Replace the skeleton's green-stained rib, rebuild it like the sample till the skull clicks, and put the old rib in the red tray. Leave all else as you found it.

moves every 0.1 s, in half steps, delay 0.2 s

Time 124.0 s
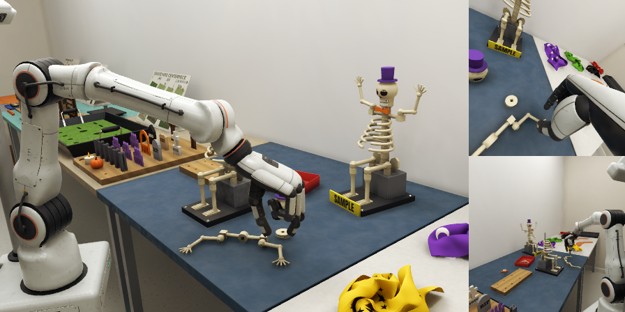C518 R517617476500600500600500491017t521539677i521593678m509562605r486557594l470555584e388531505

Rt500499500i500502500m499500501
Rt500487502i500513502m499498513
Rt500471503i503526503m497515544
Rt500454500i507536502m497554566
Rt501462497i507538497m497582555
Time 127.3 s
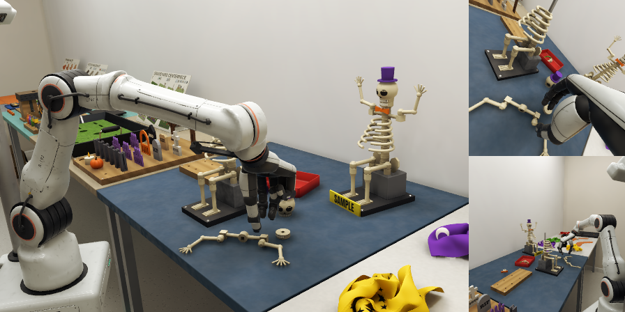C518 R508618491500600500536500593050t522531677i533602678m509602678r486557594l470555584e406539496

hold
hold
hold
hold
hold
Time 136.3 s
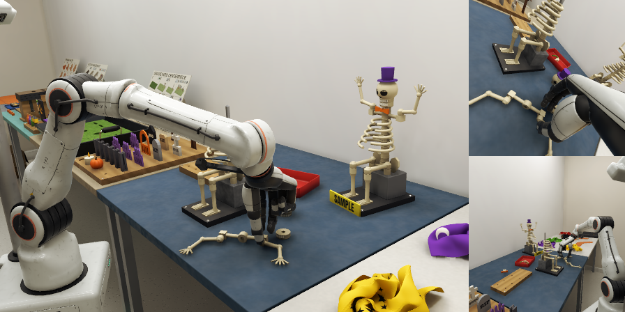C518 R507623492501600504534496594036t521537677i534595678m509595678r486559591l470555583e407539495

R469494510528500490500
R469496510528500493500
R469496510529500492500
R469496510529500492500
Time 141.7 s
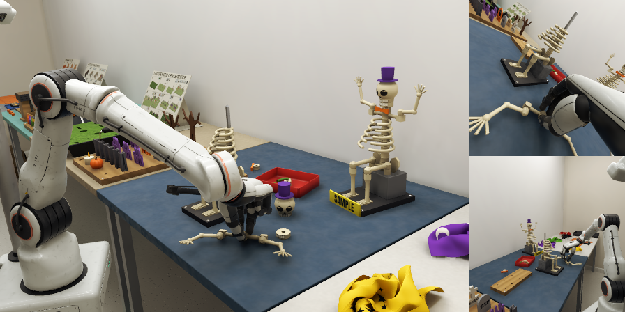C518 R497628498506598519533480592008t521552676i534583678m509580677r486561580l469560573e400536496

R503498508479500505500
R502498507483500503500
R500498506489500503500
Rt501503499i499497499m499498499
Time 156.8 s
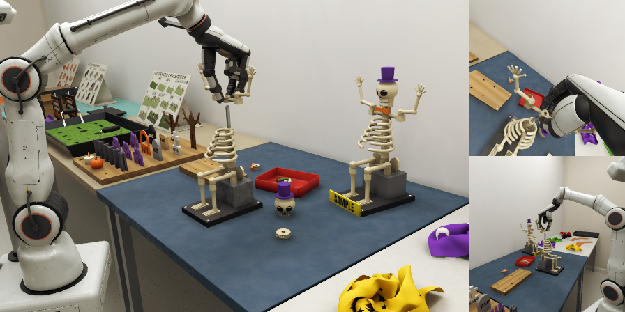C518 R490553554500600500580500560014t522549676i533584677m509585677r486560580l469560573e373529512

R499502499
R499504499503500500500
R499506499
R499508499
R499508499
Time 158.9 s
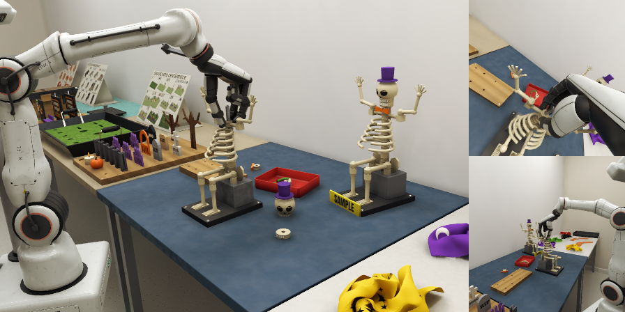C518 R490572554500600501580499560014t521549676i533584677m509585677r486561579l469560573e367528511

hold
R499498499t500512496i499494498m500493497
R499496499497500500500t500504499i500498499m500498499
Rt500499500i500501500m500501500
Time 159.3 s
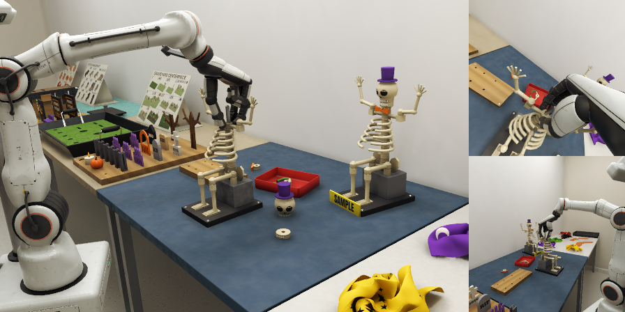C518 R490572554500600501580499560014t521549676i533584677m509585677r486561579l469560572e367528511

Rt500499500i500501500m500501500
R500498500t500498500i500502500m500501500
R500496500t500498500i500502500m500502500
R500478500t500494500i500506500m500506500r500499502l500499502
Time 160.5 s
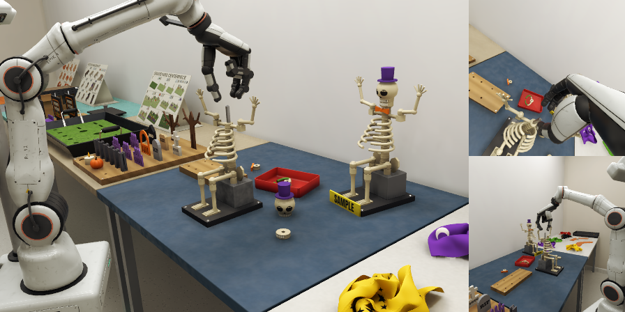C518 R492547560500600500584500554041t521535676i534597677m509598678r486557590l469556582e377529514

R521518595500522500500r500500503l500499502
R521536595501522499500
R522544591501522499500
R519550588501522499500r500500501l501500500
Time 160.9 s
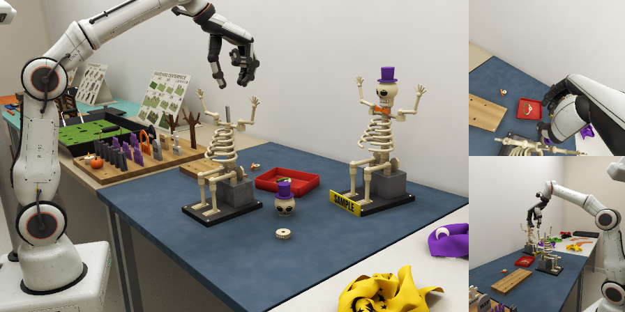C518 R497550581499600499592501538041t521535676i534598677m509598678r486557593l469555585e386531521

R519556586500522497500
R519558580501522496500
R517562579501522499500
R516566574501522499500
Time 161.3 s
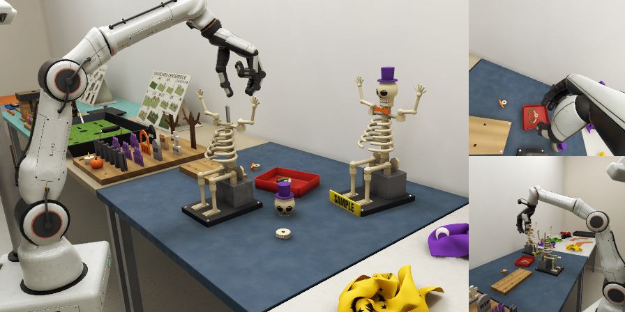C518 R501560598500600499597501523041t521535676i534598677m509598678r486557594l470555585e393534531

R515570572501522499500
R514572567501522499500
R514576562501522499500
R512578558501522499500
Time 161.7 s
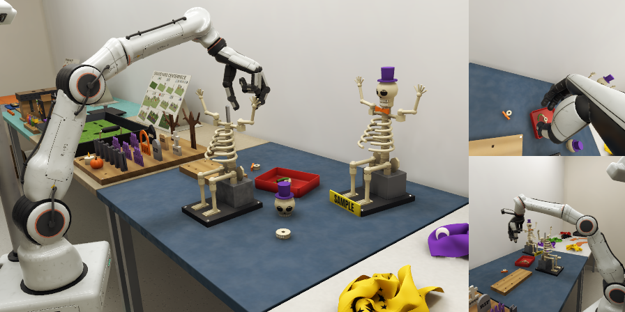C518 R506578617499600500600501503041t521535676i534598677m509598678r486557594l470555585e400541542

R512584552501522499500
R509588541500520497500
R505592532500518497500
R503578517501510499500
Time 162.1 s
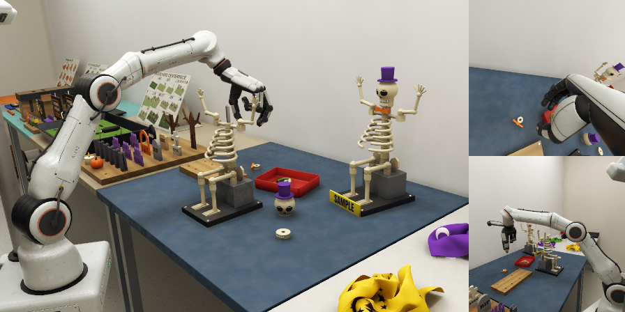C518 R508595628500600500599500488041t521535676i534598677m509598678r486557594l470555585e405549553

R499564504
R499542499
R499524499
R499508499500500500500
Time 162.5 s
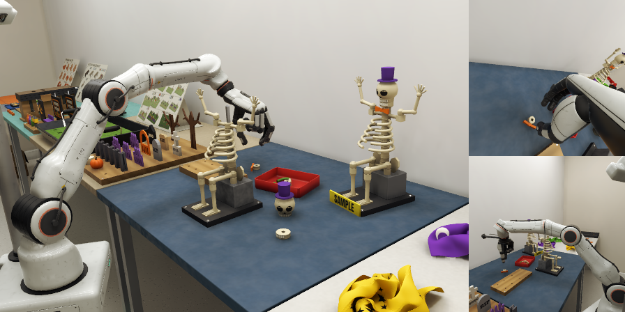C518 R509612631500600500598500481041t521535676i534598677m509598678r486557594l470555585e406551555

R497500497
hold
hold
hold
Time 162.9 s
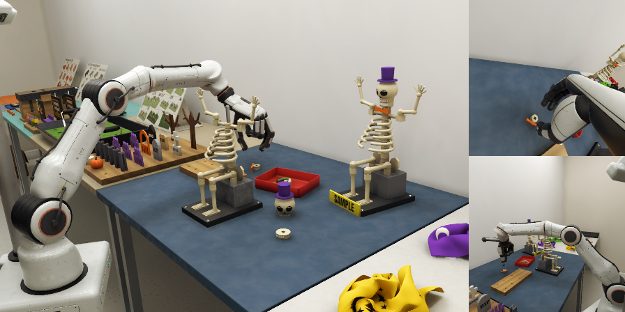C518 R509614631500600500598500481041t521535676i534598677m509598678r486557594l470555585e406551555

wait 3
R500496497
hold
hold
R497498497
R497506497
R500522497
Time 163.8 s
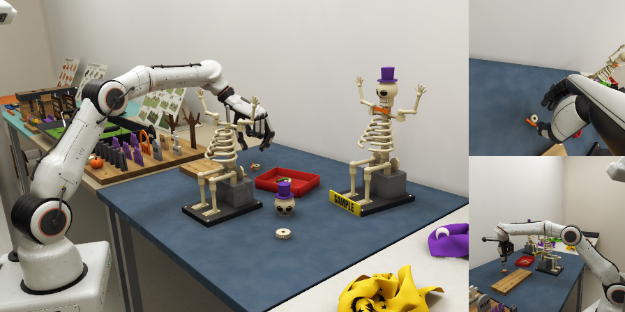C518 R509614631500600500598500481041t521535676i534598677m509598678r486557594l470555585e406551555

R501538496500498500500
R501548496
R500550497
R499548499
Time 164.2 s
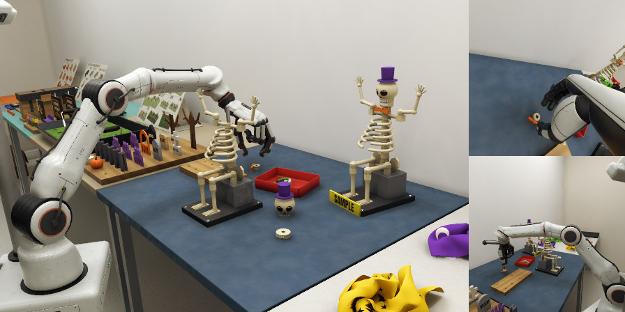C518 R510622631500600500598500482041t521535676i534598677m509598678r486557594l470555585e406551555

R497536497
R497524497
R499512499
hold
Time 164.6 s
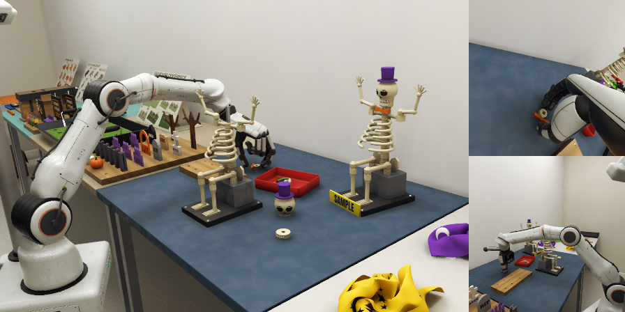C518 R509631631500600500598500482041t521535676i534598677m509598678r486557594l470555585e407551556

hold
R500502497
R500504497t501499501i500500501
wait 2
R497504497
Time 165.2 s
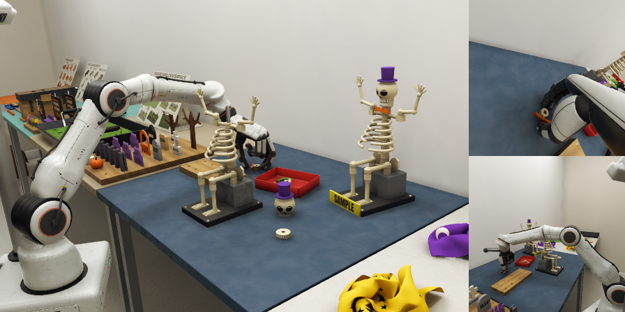C518 R510631631500600500598500482041t521535677i534597678m509598678r486557594l470555585e407552556

hold
Rt501503500i500496500m500498500
Rt500509500i500490500m500492500
Rt500513500i500486500m500488500
Rt500513499i500493499m500488500
R500504497t501506499i500494499m500495500
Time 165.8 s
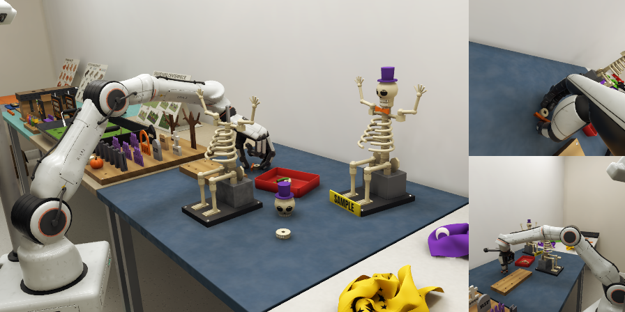C518 R509631631500600500598500482028t521540677i534589679m509591678r486557594l470555585e407552556

Rt501504499m500500499
Rt501508498i499494499m500499499r500500498l500500498
Rt501512497i498494498m500497498r500500496l501500496
Rt501513496m500496498r500500496
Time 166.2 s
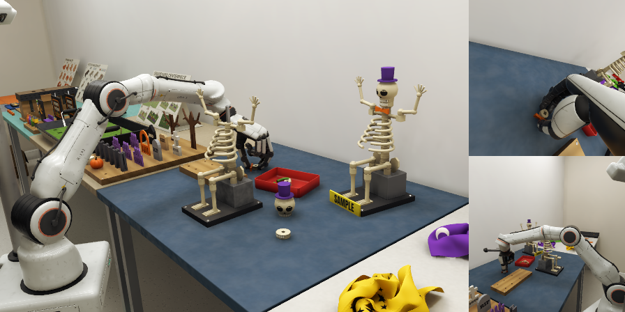C518 R509631631499600500598501482024t521541677i535586678m509588678r486557594l470555584e407552556

Ri499493498m500496498r500500496l501501496
Rt502512497r500500496l501501496
R500500497r500500496
R500482497r500501496l500501497
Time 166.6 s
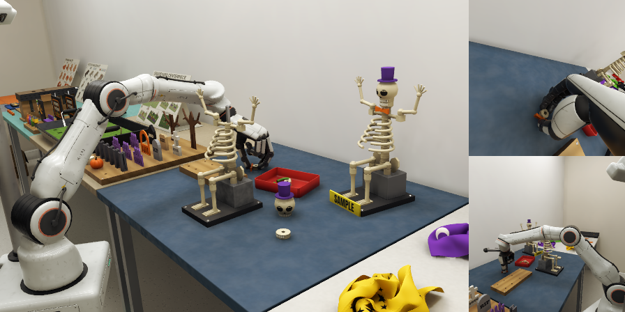C518 R510631631500600500598500482023t521542676i534585678m509587677r486557588l470556579e407552556

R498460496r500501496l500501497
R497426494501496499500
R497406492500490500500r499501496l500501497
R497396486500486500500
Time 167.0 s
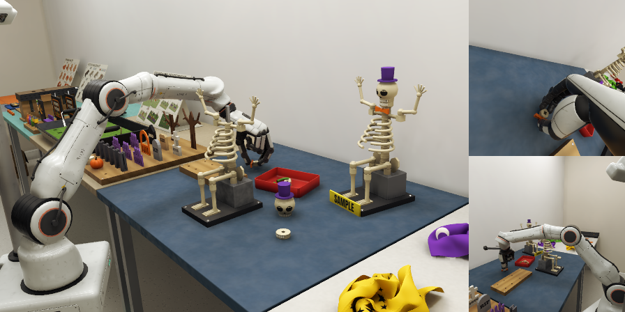C518 R509620630500600500599500484023t521543677i535586678m509587677r487558583l470558575e406550554

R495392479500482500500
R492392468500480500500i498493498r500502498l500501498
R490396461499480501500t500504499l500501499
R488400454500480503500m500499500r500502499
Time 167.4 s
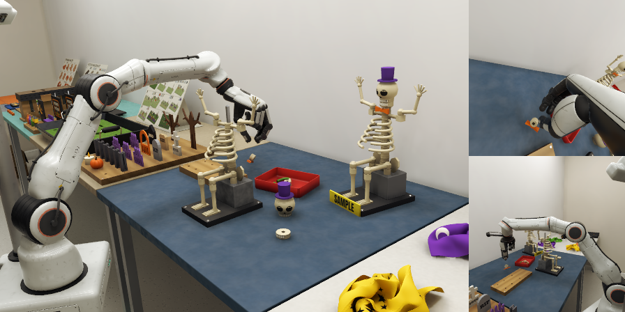C518 R509600626501600500600499497007t523553674i533579677m509584676r486559580l469559573e403545548

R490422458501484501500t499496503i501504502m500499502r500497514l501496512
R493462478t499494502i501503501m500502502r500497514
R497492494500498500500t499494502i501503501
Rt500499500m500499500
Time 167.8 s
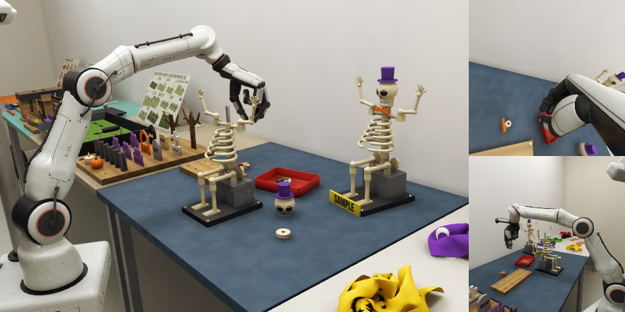C518 R507584619500600500600500508011t522551676i533582678m509584677r486557590l470555582e399540542

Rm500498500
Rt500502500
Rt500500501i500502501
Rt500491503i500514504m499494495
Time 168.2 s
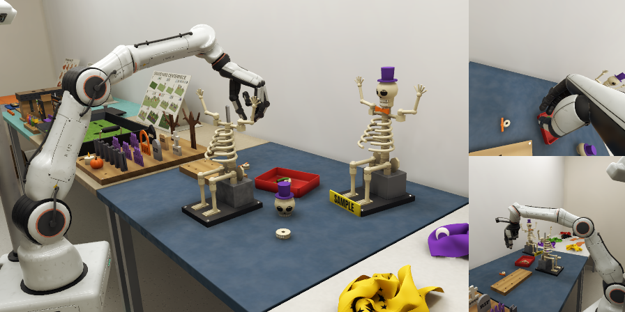C518 R507584619500600500600500508012t521550676i534582678m509583678r486557593l470555584e399540542

Rt499469504i499533505m498479474
Rt500455502i492545502m499477448
Rt501454499i490543497m500487442
Rt501466496i491532494m501500457
Rt500479496i494519495m501503479
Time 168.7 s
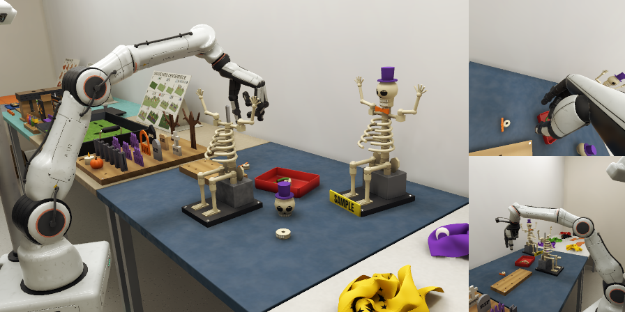C518 R507584619500600500600500508056t521514680i530623683m507559637r486557593l470555584e399540542

Rt500488497
Rm501500498
hold
Rt500502501i500498501
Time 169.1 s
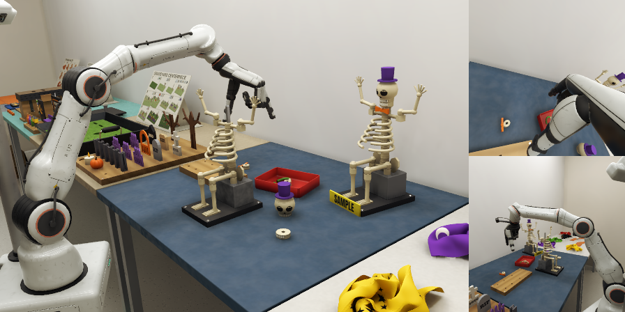C518 R507584619500600500600500508097t521486676i522647676m508562606r486557593l470555584e399540542

R499500499500498500500t500508501i500487502
R497506500500494500500t500511501i500482502
R496514504499490499500t500513501
R495520509499488499500i500490500
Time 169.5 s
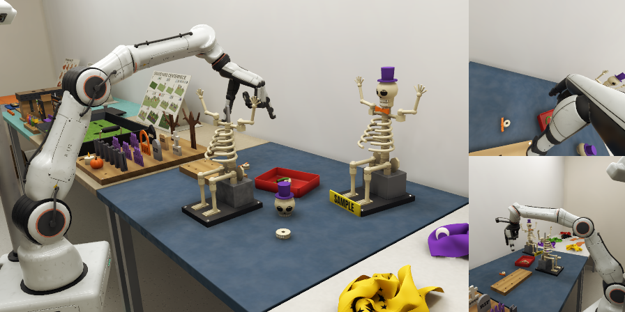C518 R507585619500600500600500509091t522488676i522639678m509562606r486557593l470555584e399540541

R492524512499484499500i500489500
R492528512499482499500i500489500
R492530512499482499500t499501498i499490500
R493530513499482499500t500508499i500489500
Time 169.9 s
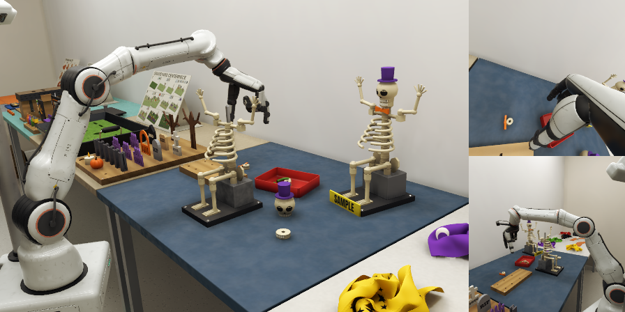C518 R506590621501600498598499520070t522501678i522623678m509562606r486557593l470555584e398539541

R493530513499480499500t500510500i500489500
R492530512499480499500t500511500i500488500
R492530512499482499500t500511500i500487500
R493528513500482500500t500511500i500487500
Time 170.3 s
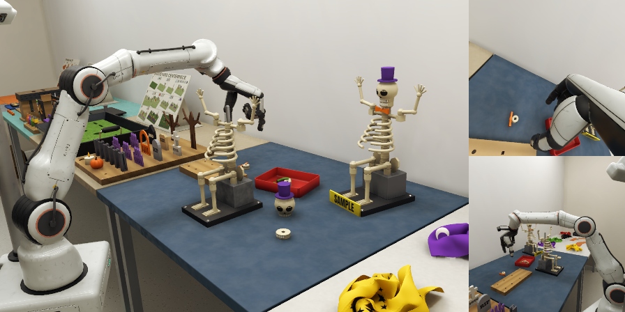C518 R505597625502600496594499535056t522509677i521609678m509562606r486557593l470555584e398539540

R493530513500482500500t500511500i500493500
R492530512499482499500t500511500i500496500
R491530513499480499500t500511500
R493530513499480499500t500512500
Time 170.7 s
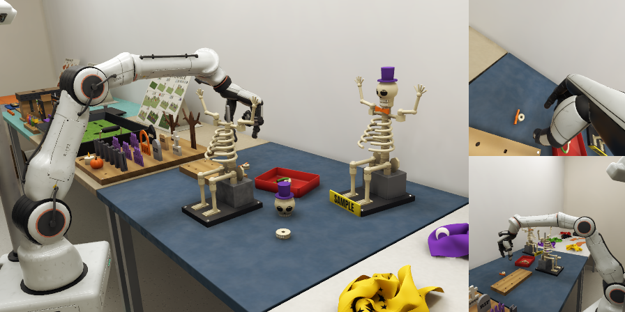C518 R503605628504600494587500549034t522524677i522597679m509562606r486557593l470555584e398540541

R493530513499482499500t500501499i500498499
R492528512500482500500t500503499i500494498m500500498r500500499l500501499
R492526512500484500500t500503500i500499500m499500500r500500501l500500501
R495524509499486499500t500504500
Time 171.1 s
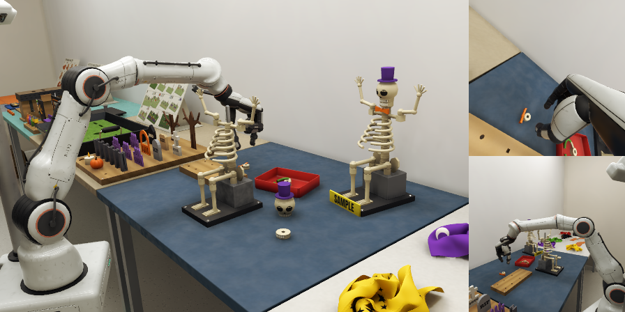C518 R502611632506600493580500560026t522532676i522595678m509562606r486557593l470555584e399540542

R496516507500488500500t499504501m500500501r500500501l501500501
R496510504500492500500t500501500i500499500
R497504500501496499500t500505499i500495498m500500498r500500498l501500498
Rt500502500i499500500m499500500r499500500l500500499
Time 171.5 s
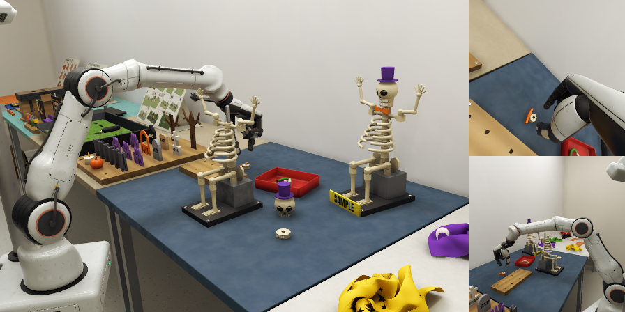C518 R501617634507599492573501568021t521536677i522595678m509562605r486557594l470555585e401541543

Rm500500501l500500501
Rm500500501r500500501l500500501
hold
hold
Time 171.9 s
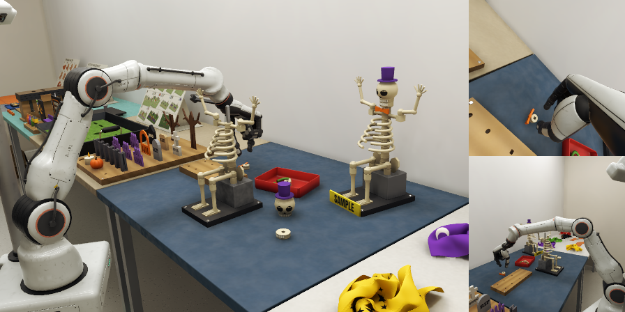C518 R501617634507599493572500569019t522538677i522594678m509562605r485557594l470555585e400541542

R501508499t500499500i500501500
R504518498500502500500
R504528498
R501532499
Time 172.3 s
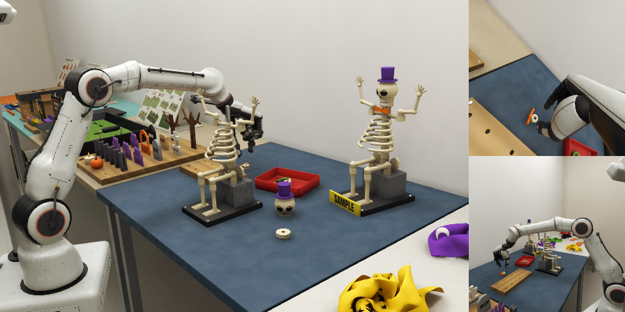C518 R502619634507599492573500568020t521537677i522595678m509562605r486557594l470555585e401541543

R500534497
R497532497
R497526497
R499520499m499500500
